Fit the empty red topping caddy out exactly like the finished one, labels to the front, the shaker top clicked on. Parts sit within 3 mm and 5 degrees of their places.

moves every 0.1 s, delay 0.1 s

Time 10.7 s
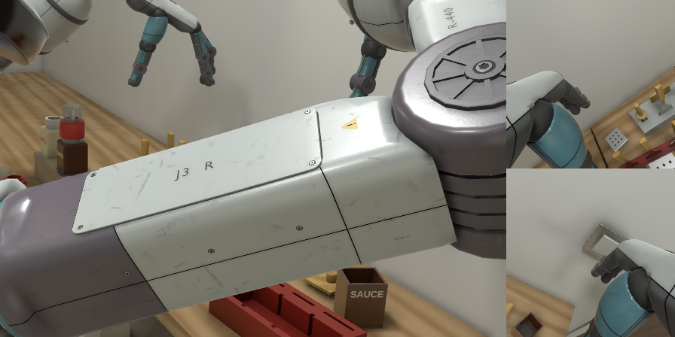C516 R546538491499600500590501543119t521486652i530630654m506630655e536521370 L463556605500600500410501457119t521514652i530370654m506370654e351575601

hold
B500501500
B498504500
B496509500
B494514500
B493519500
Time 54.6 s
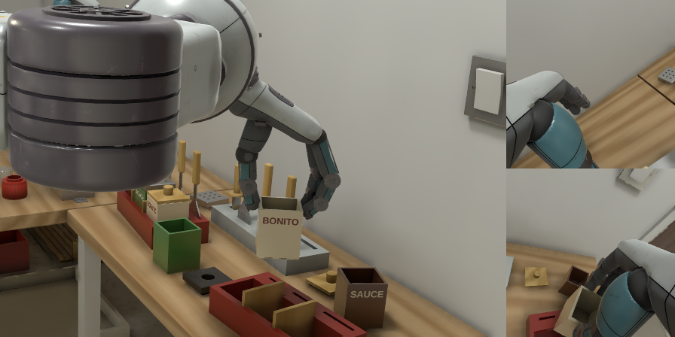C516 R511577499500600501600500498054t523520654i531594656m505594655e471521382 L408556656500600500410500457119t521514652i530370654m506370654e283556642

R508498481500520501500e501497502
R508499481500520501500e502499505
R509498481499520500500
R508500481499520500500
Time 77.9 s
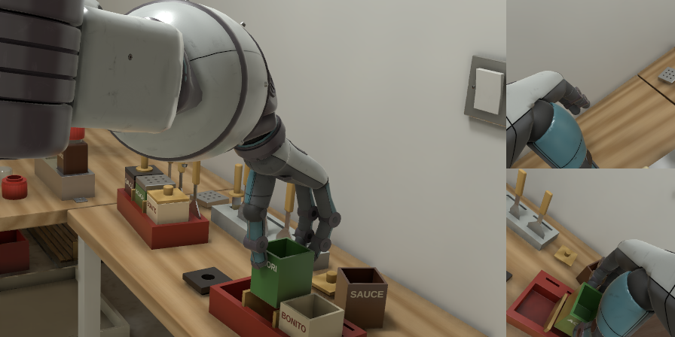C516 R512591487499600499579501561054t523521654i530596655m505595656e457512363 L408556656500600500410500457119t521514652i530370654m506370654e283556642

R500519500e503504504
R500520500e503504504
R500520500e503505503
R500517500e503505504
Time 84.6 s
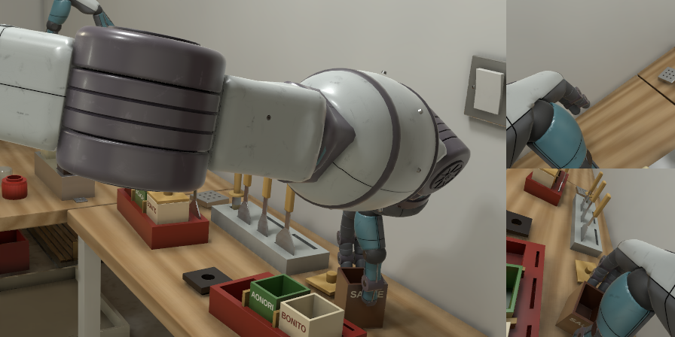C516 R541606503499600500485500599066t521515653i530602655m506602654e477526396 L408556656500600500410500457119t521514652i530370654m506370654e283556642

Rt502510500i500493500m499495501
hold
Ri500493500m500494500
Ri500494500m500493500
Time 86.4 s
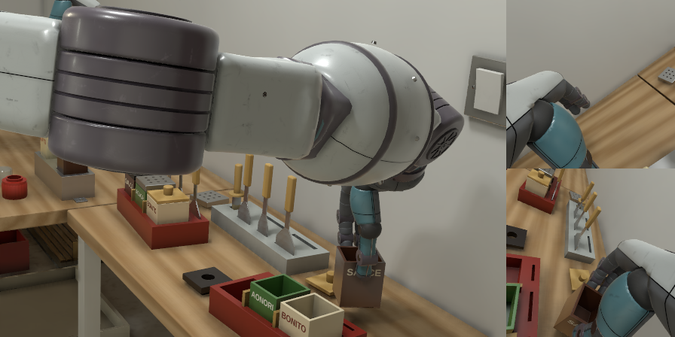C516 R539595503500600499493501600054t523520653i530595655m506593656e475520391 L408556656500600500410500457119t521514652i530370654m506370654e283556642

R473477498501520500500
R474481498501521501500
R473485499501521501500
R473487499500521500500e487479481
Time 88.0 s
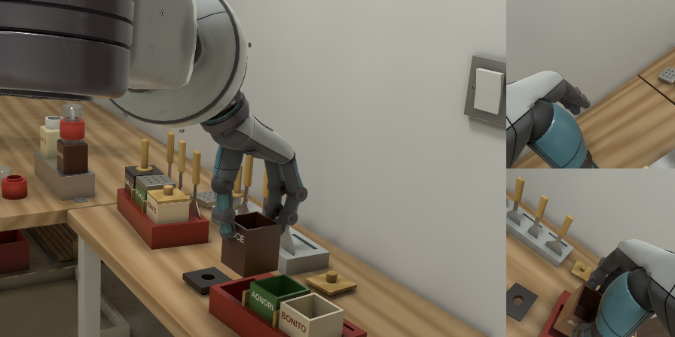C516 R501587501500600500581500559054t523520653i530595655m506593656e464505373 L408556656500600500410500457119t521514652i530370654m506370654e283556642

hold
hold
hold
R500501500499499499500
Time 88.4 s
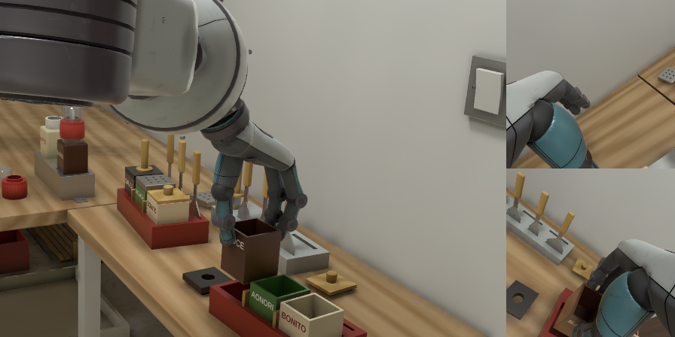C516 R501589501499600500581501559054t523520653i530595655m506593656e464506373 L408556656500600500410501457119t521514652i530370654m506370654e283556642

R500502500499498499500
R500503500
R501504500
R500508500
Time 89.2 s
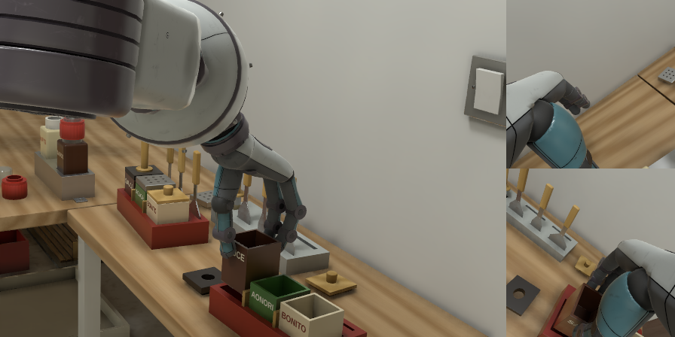C516 R502594501500600499580500560054t523520653i530595655m506593656e465508374 L408556656500600500410501457119t521514652i530370654m506370654e283556642

R500519500e503505504
R500518500
R500515500
R500508500
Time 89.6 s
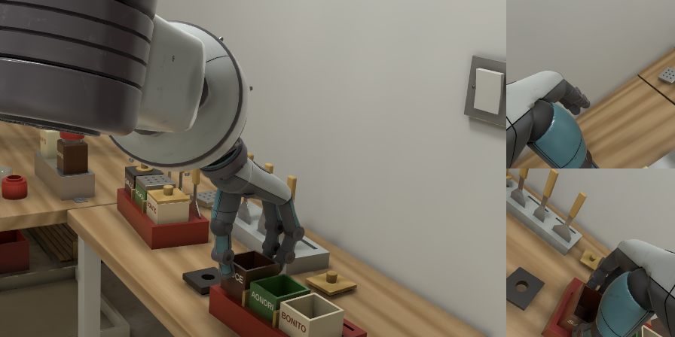C516 R502602501500600499580501560054t523520653i530595655m506593656e466511375 L408556656500600500410500457119t521514652i530370654m506370654e283556642

hold
hold
hold
hold
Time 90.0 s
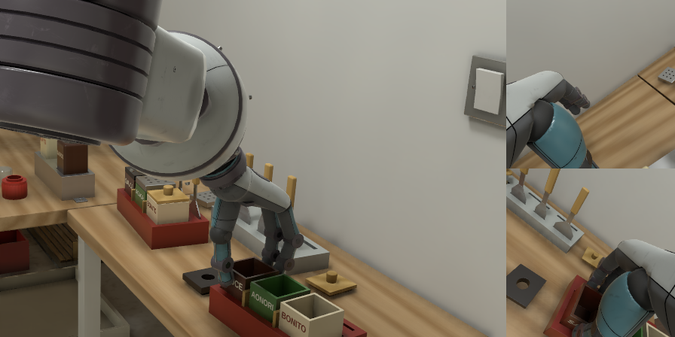C516 R502604501500600499580500560054t523520653i530595655m506594656e466512375 L408556656500600500410501457119t521514652i530370654m506370654e283556642

R500500500t500504500i500499500m500497500
Rt500501500i500500501m500499500
Rt500499500i500501500m500501500
R500500500
Rt500499500i500501500m500501500
R500499500t500499500i500502500m500501500
R500492500t500495500i500505500m500505500
R500485500t499492500i500508499m500510499
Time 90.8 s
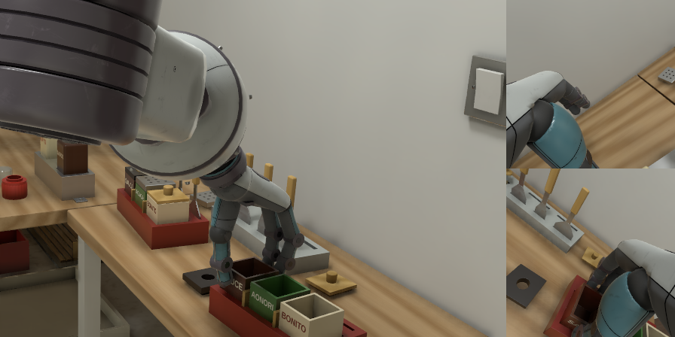C516 R502604501500600499580500560058t524518654i530597656m506595656e466512375 L408556656500600500410500457119t521514652i530370654m506370654e283556642

R500476500
R500469500t498497500m500505499e496485496
R500459501m500501499e495480495
R499452500e495481495
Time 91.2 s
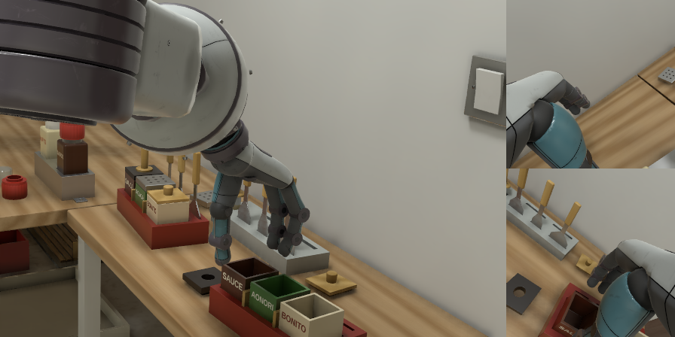C516 R502594501500600499580500560074t522511654i530604655m506605655e465509374 L408556656500600500410500457119t521514652i530370654m506370654e283556642

R499452500e493482495
R500461500t500501500e495486496
R500485500500500500500e498493499
R501505500
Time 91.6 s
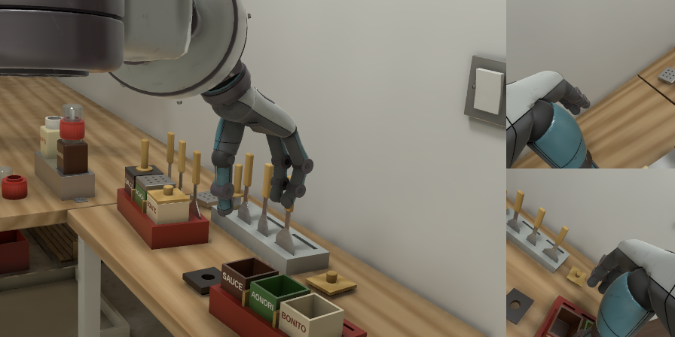C516 R501576501501600499580500560073t522511654i530604655m506605654e463502372 L408556656500600500410500457119t521514652i530370654m506370654e283556642

R501512500
hold
hold
R499499500
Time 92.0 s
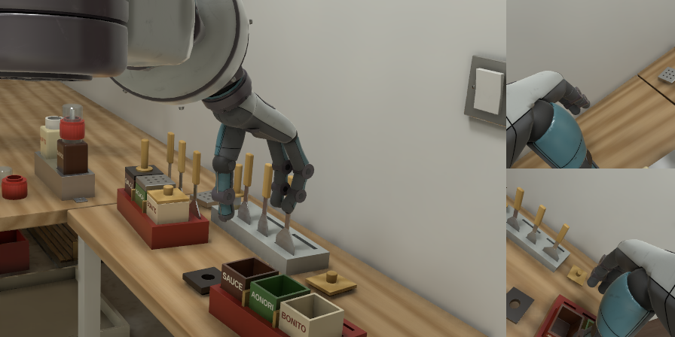C516 R502579501501600499580500560073t522512654i530604655m506605654e463502372 L408556656500600500410500457119t521514652i530370654m506370654e283556642

hold
hold
R497507505t500498500i500502500m500502500
R493515510500501500500
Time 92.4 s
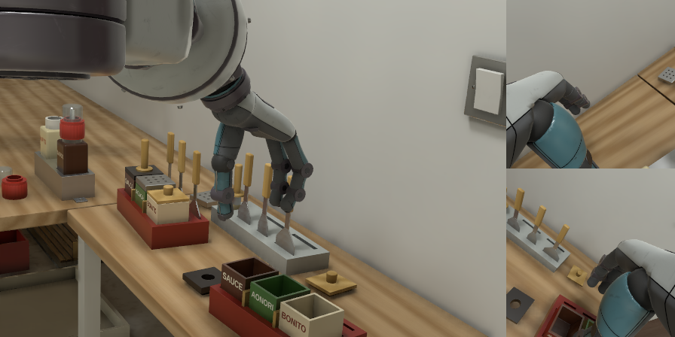C516 R501579501501600499580500560073t522512654i530605655m506605654e463502372 L408556656500600500410501457119t521514652i530370654m506370654e283556642

R487527519
R483536525500502500500e518508528
R479543530500502500500
R478545532500502500500
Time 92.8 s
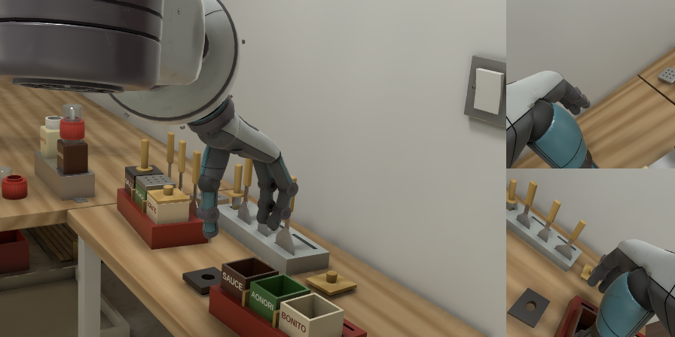C516 R496591509500600499581500558076t521510654i530606655m506606654e468505379 L408556656500600500410500457119t521514652i530370654m506370654e283556642

R478544531500502500500
R479541528500502500500e518520539
R484531522e513515531
R489521515501501500500e508510521
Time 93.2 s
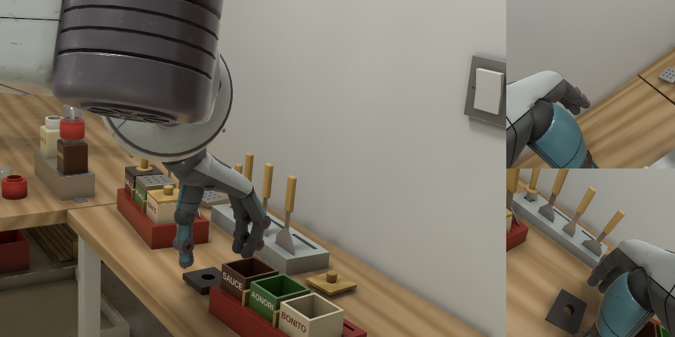C516 R487608521500600499583501556076t521510654i530606655m506606654e476512395 L408556656500600500410500457119t521514652i530370654m506370654e283556642

R495509508e503507509
hold
R500500499500500500500
hold
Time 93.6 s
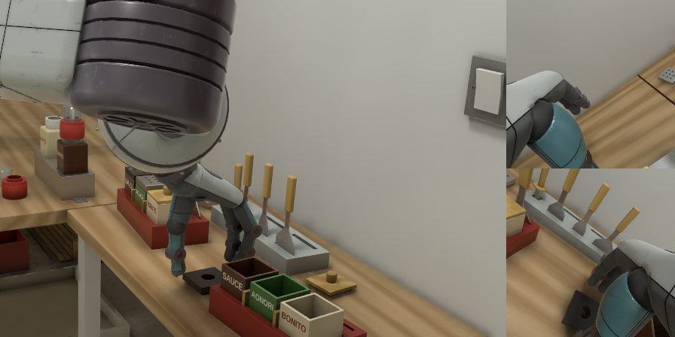C516 R485612524500600500583500556076t522510654i530606655m506606654e478515401 L408556656500600500410501457119t521514652i530370654m506370654e283556642

hold
R501503500t500503500i500496500m500497500
R501506500t500501500i499498500m500499500
R500511499t500507500i499495500m500498500
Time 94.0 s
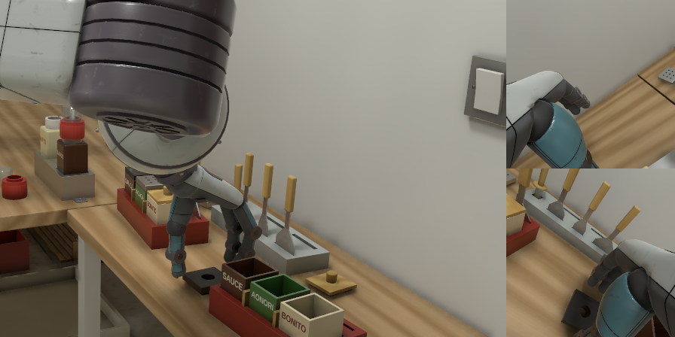C516 R485612524500600499583500556074t522511654i530605655m506605654e478516401 L408556656500600500410501457119t521514652i530370654m506370654e283556642

R500512499500500501500t500501500i500498500m500498500
R500512499t500502500i500498500
R500508500t500508500i500494500m500496500
R499505500t500500499i500501500m500499500
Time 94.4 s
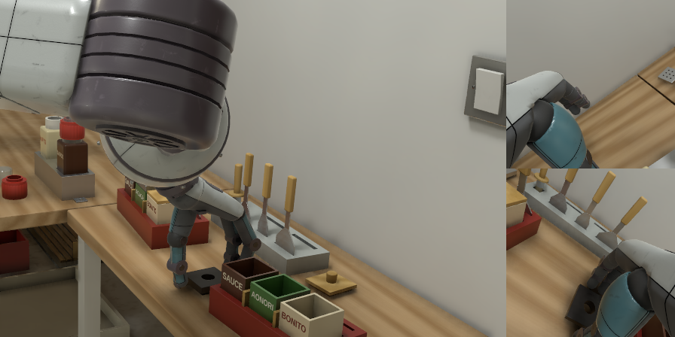C516 R485617523499600499583501556068t522514654i530602655m506603654e478518401 L408556656500600500410501457119t521514652i530370654m506370654e283556642

Rt500499500i500501500
Ri500503500
Rt500498500
hold
Rt501510500i500493500m500494501
hold
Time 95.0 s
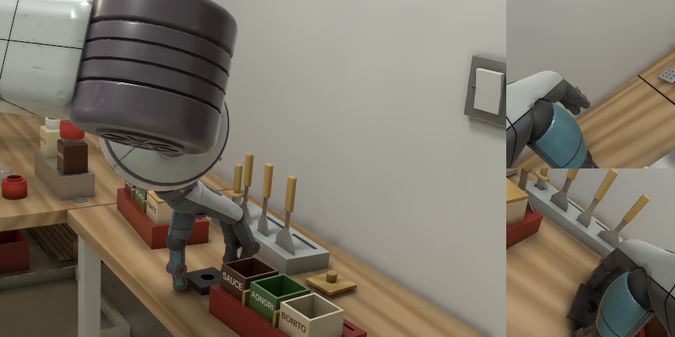C516 R485618523499600499583501556068t521514653i530602655m506602654e478519401 L408556656500600500410501457119t521514652i530370654m506370654e283556642

Ri500493500m500494500
Rt501505500i500494500m500493500
Rt501507499i501494500m500493499
hold
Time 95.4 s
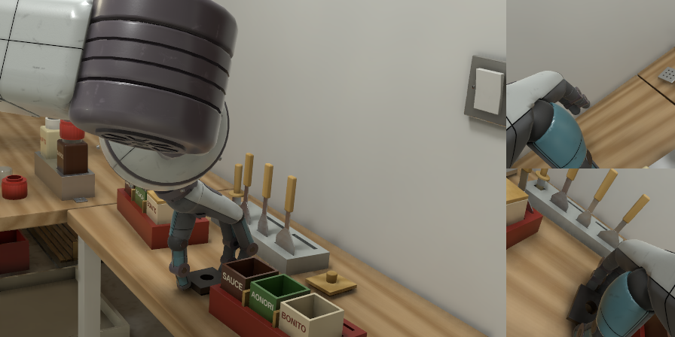C516 R485618523499600499583501556055t522521654i530596655m506597655e478519401 L408556656500600500410501457119t521514652i530370654m506370654e283556642

Rt500508499
hold
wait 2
R500492500
R500482500e499487498
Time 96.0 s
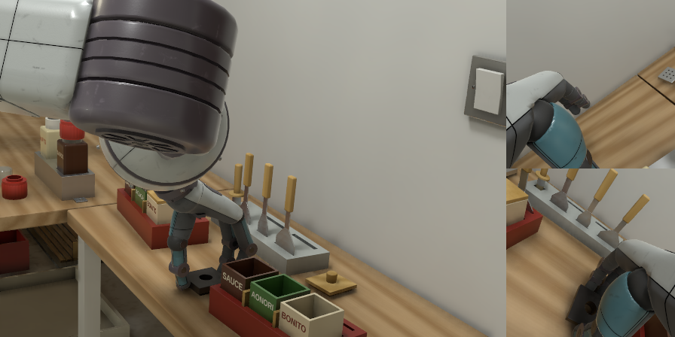C516 R485618523499600499583501556054t523520654i531594655m506595655e478519401 L408556656500600500410501457119t521514652i530370654m506370654e283556642

R501467500e498479495
R502458497e495476490
R508453489e491474479
R514453480500499500500e486474468
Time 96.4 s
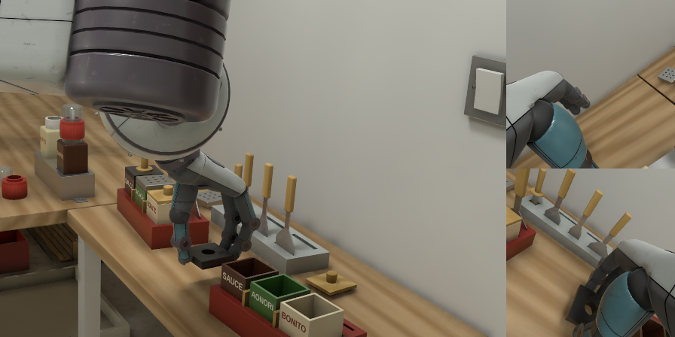C516 R486607523499600499583501556054t523520654i531594655m506595655e477513399 L408556656500600500410500457119t521514652i530370654m506370654e283556642

R521468467500498501500e481485458
R529478460500498500500e478492454
R531494456e478499456
R527504461500498500500
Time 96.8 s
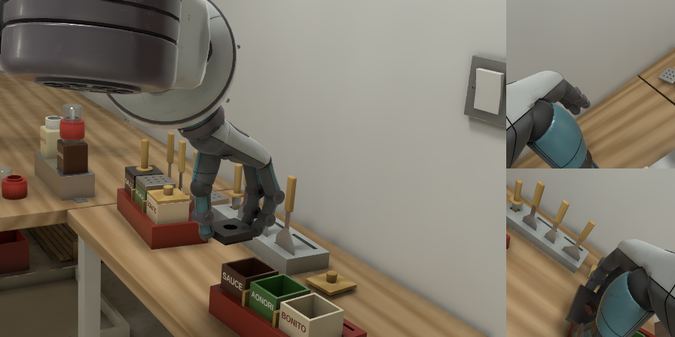C516 R494592512499600500582501557054t523520654i531594655m506595655e470505384 L408556656501600500410501457119t521514652i530370654m506370654e283556642

R517510476500499500500
R508515489
R501513498
hold
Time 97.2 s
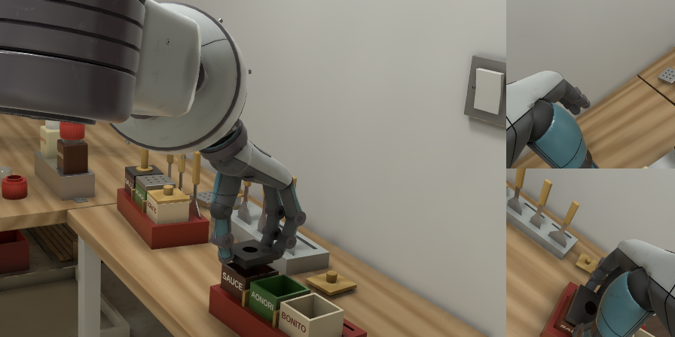C516 R501596500499600500581501558054t523520654i531594655m506595655e465508374 L408556656501600500410501457119t521514652i530370654m506370654e283556642

hold
hold
hold
hold
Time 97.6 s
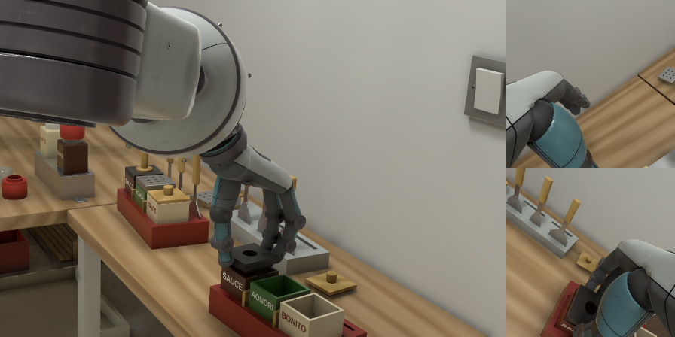C516 R501597500499600499581501558054t523520654i531594655m506595655e465509374 L408556656500600500410501457119t521514652i530370654m506370654e283556642

R501501501
R502502501501501501500
R502503501
R501503500
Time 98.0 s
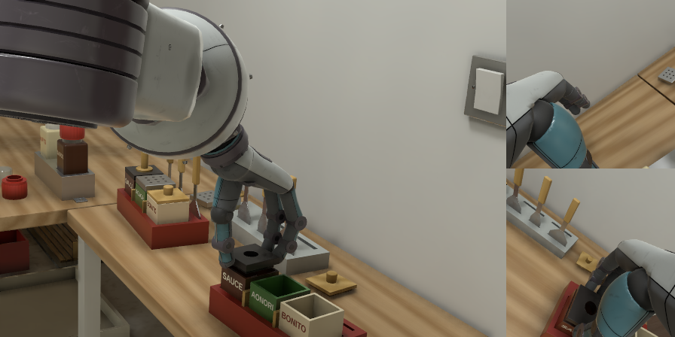C516 R502597501498600500582501558054t523520654i531594655m506595655e465509374 L408556656500600500410500457119t521514652i530370654m506370654e283556642

R500504500
R500505500
R500505500
R500504500
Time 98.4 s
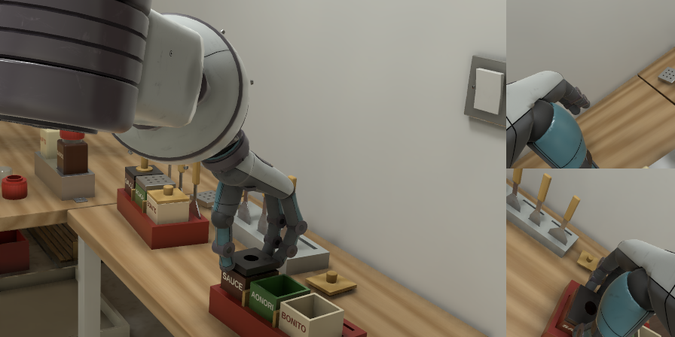C516 R502599501498600500582501558054t523520654i531594655m506595655e465510374 L408556656500600500410501457119t521514652i530370654m506370654e283556642

hold
R500501500
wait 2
R500500500t500504500i500498500m500498500
R500499500t500501500i500499500m500499500
Rt500499500i500501500m500501500
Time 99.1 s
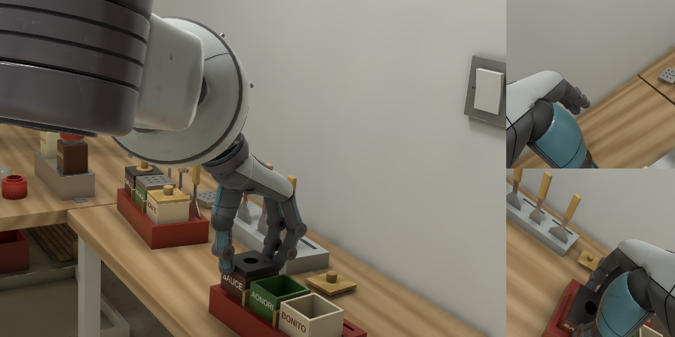C516 R502600501498600500582501558055t523520654i531595655m506595655e466511374 L408556656500600500410501457119t521514652i530370654m506370654e283556642

hold
Rt500499500i500502500m500501500
R500499500t500499500m500502500
R500493500t500495500i500505500m500505500
R500485500t499492499i500508499m500508499e498492498
